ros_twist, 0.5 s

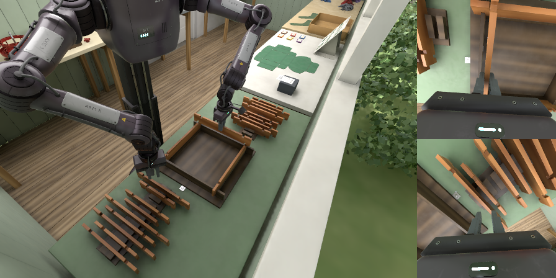R 382 -232 116, 0 0 -100, -38 -92 0, 22. L 370 176 121, 0 0 -100, 25 -97 0, 9. Base. Camera 854 -427 850, -47 50 -73, 69 72 5

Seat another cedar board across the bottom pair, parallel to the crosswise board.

right_twist: {linear: {x: 0.090, y: -0.192, z: -0.028}, angular: {x: -0.01, y: 0.00, z: 0.67}}
right_gripper: {position: 0.022}
left_twist: {linear: {x: 0.000, y: -0.001, z: 0.000}, angular: {x: 0.00, y: 0.00, z: 0.00}}
left_gripper: {position: 0.000}
cmd_vel: {linear: {x: 0.000, y: 0.000}, angular: {z: 0.000}}
